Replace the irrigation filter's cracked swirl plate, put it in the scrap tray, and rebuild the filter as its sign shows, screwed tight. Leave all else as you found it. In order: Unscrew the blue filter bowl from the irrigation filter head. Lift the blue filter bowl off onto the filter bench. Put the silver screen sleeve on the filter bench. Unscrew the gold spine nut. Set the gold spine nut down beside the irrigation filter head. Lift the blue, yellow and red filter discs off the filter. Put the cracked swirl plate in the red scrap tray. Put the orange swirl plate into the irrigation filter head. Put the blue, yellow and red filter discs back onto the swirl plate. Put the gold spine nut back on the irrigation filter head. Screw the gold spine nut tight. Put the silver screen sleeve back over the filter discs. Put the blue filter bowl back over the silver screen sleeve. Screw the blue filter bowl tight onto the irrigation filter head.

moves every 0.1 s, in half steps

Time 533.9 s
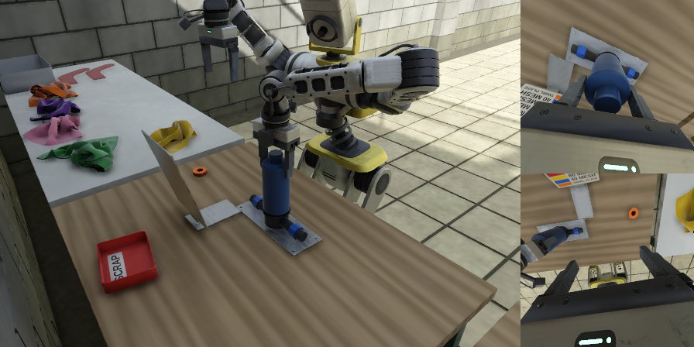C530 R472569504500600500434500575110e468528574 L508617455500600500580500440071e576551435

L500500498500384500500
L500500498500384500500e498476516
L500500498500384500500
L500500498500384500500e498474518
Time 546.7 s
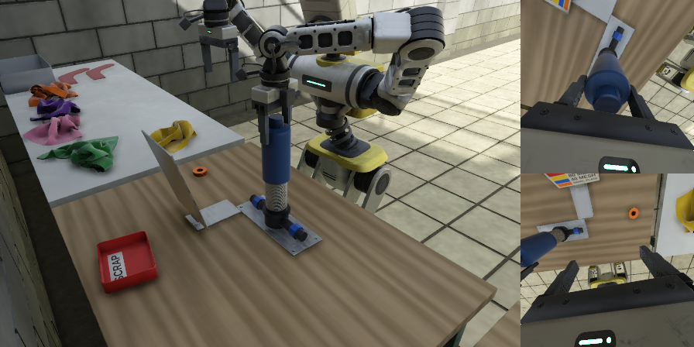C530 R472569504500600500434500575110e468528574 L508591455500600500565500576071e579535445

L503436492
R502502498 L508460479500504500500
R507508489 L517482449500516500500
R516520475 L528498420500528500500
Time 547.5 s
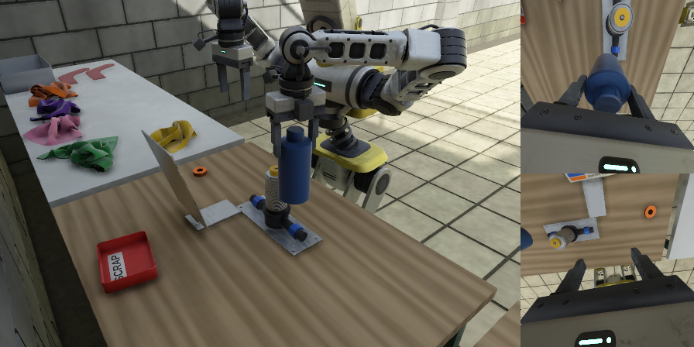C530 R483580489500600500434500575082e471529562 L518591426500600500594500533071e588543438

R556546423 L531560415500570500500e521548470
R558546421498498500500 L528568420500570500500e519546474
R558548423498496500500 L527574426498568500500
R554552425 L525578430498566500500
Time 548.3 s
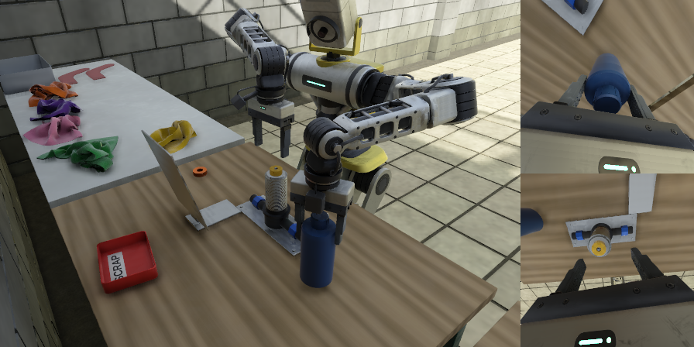C530 R506606458500600500431500572082e487543529 L528625399500600501588500453071e594563429

R519568472498498500500 L501546494e499528492
R509550487 L500534500e503522494
R504526496 L500518502
hold
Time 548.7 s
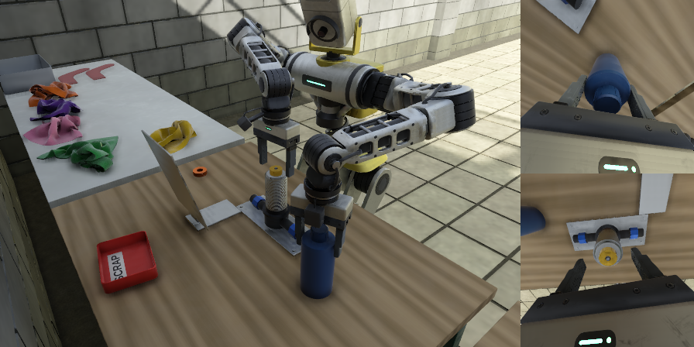C530 R508615455500600500431500572082e489549524 L528631399500600500588500452071e593567427

hold
hold
L500500500500500500500
hold
hold
hold
L500500500500500500525
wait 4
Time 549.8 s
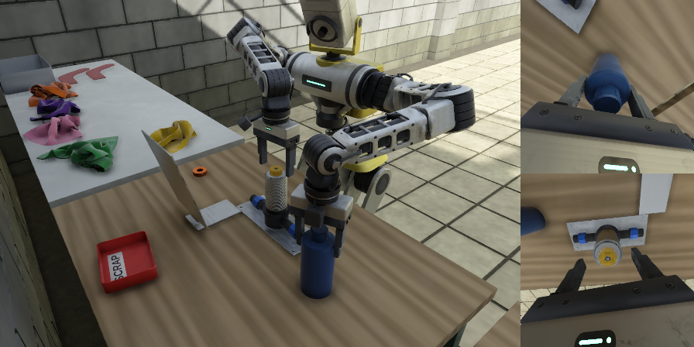C530 R508615455500600500431500572082e489549524 L528631398500600500588500452079e593567427

hold
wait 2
R500502500
R498516500
R498536500
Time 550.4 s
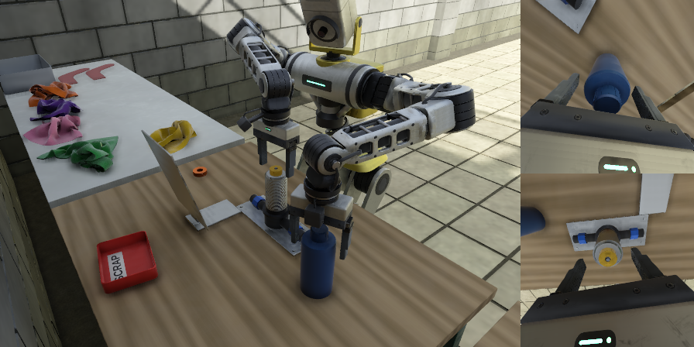C530 R508617455500600500431500572082e489549524 L528631399500600500588500452096e593567427

R498546500e483530490
R500544500
R500536502
R500526500
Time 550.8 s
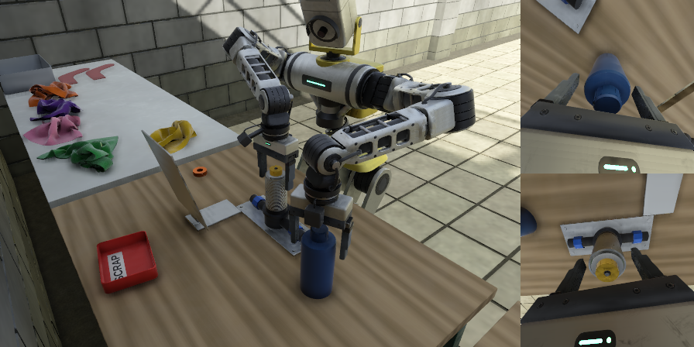C530 R507626455500600500431500572082e486554522 L528631398500600500588500452096e593567427

R500516500
hold
hold
hold
R500500500500500500471
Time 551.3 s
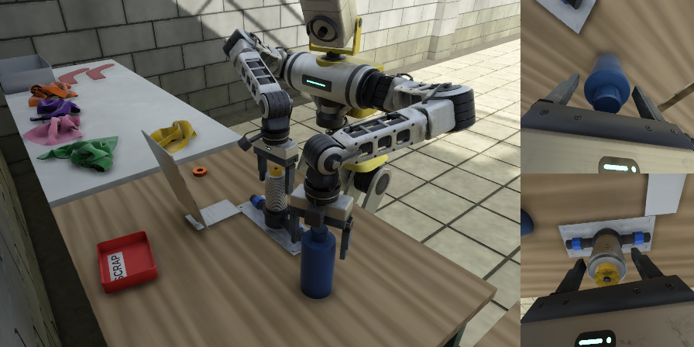C530 R508628455500600500431500572082e486555522 L528631398500600500588500452096e593567427

hold
hold
hold
R500490500
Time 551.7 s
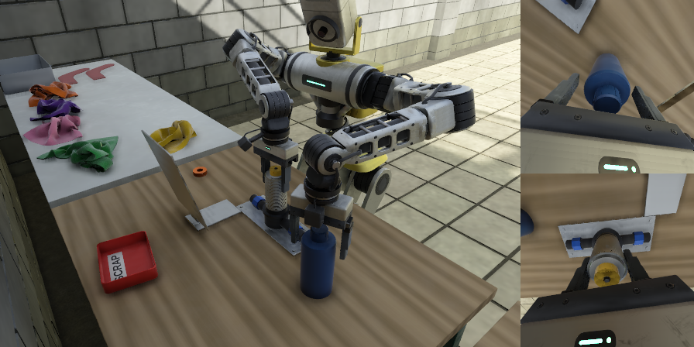C530 R507628455500600500431500572057e486555522 L528631398500600500588500452096e593567427

R500464500500500500496
R500438500
R500418500
R500408500 L500490500
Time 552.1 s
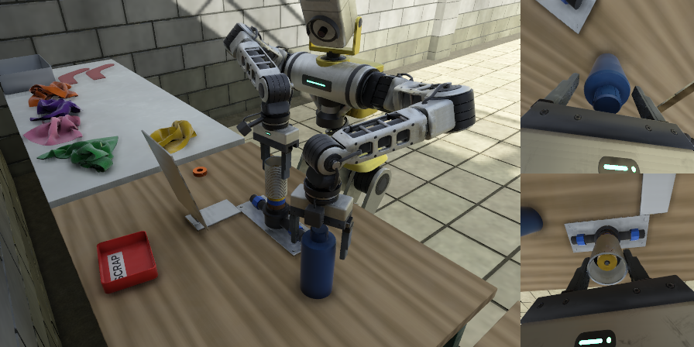C530 R507616455500600500431500572057e487551524 L528631398500600500588500452096e593567427

R500408500 L500468502
R500418502 L497440506500506500500
R499440506 L494418518500522500500
R500464520502498500500e500474518 L489412531500546500500
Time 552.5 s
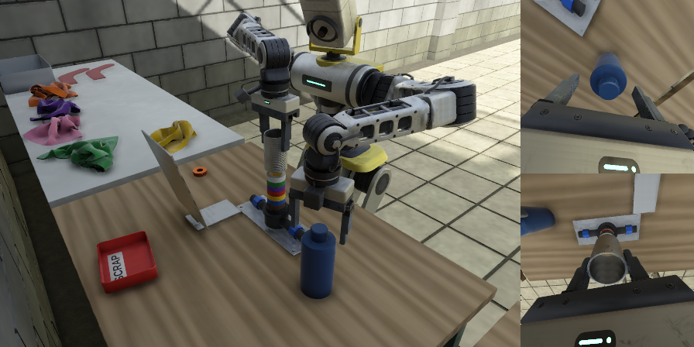C530 R507598456500600500431500572057e489545526 L528619400500600500584500445096e594564428

R499484550500494500500e474462542 L483424547500574500500
R496500578500490500500e452458564 L480438560500594500460e493474509
R495518594500484498500 L475452568500602500460e491478507
R496536598500478498500 L473464572500604500476e487484505
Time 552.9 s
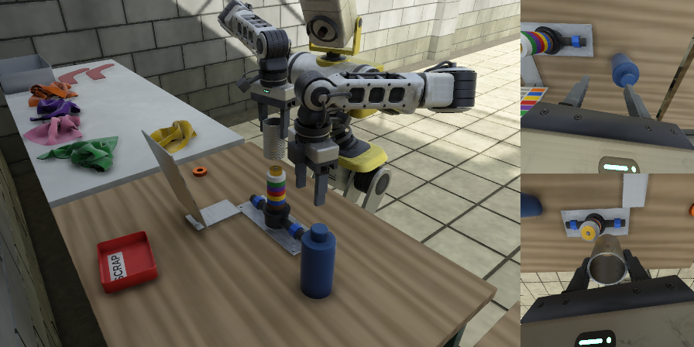C530 R507598471500600499425500566057e481537538 L523604413500600500533500406056e593558430

R497550596502474500500 L473476574500604500500e483488504
R497558592502474500500 L472484576500604500500e480490504
R498566586502474500500 L472492578500604500500
R498572580502474500500 L472504580500604500500
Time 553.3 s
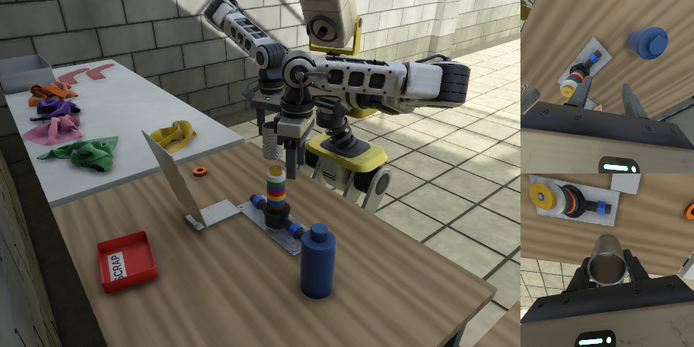C530 R506611491500600499414500551057e470536551 L517601429500600500456500410054e588556431

R497578574502474500500 L472514578500602500500
R497584568500474500500e472518517 L472522578500600500500e466502501
R498588560500478500500e480520504 L470532579502596500500e462502502
R499584548502484500500e487522491 L473540574502580500500
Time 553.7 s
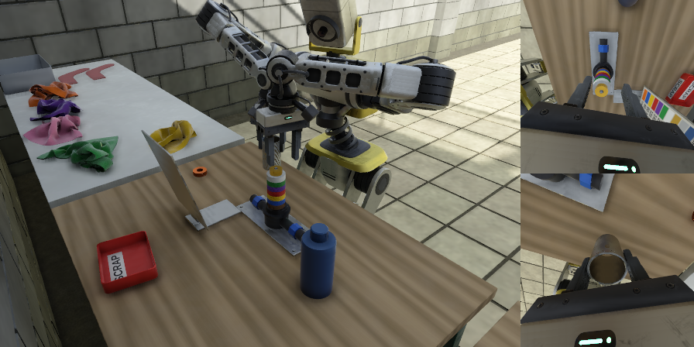C530 R506627505500600500406500535057e463541554 L512604445500600499409500458054e581557431

R499570528 L481546554500550500500
R499554510500498500500 L489546533500522500500
R500542502 L494546516
R500530500 L498538504
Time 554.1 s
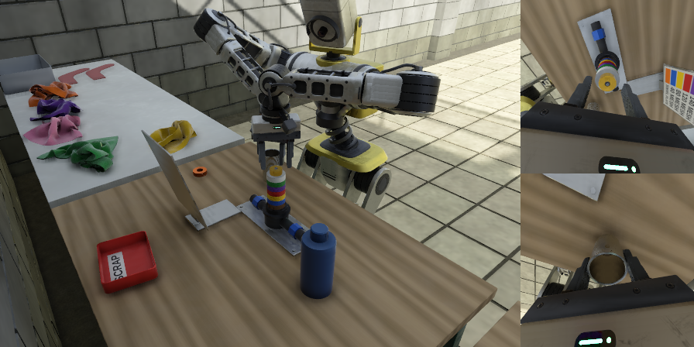C530 R505642510500600500405500530057e462545550 L508615455500600500401500489054e575561431

R500514500 L500520498500500500500
hold
hold
R500502500500500500526 L500498500
